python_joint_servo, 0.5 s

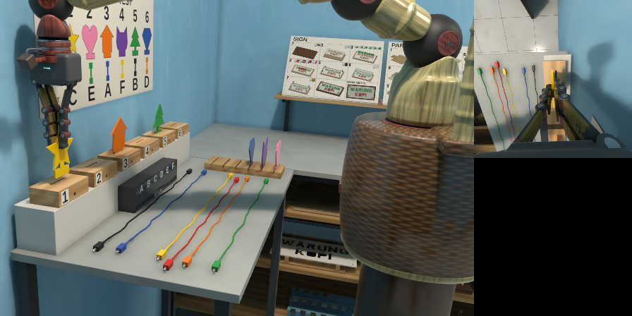R joints -26 65 6 37 0 72 115, 787 366 230, -1 -1 -100, 100 2 -1, 4. Torso joints 342. Base. Camera 206 1171 471, 23 -94 -27, -97 -25 6
arm.servo_j([-0.450, 1.132, 0.101, 0.653, -0.001, 1.256, 2.001])
arm.gripper.move(0.004)
torso.move(0.342)
base.move(0.000, 0.000, 0.000)

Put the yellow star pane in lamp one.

arm.servo_j([-0.450, 1.191, 0.070, 0.589, 0.000, 1.284, 2.001])
arm.gripper.move(0.000)
